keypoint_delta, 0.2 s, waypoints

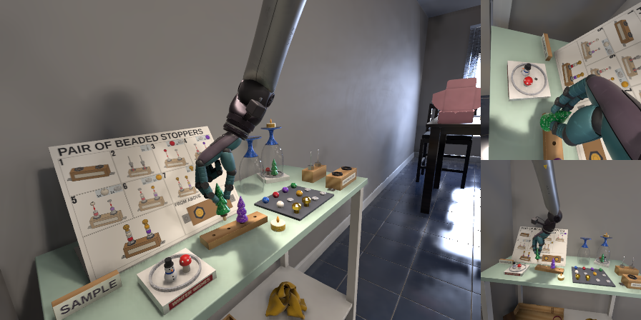R -57 185 466, 8 99 -7, -99 7 -16, 11, tips 15 34 124, 24 58 125, 6 61 125, -10 41 56, -22 41 51. Camera 321, -2 23 97, 100 7 0

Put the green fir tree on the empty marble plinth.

R438507464502499500525499497t501511497i499495498m500493497r500502499l500501499
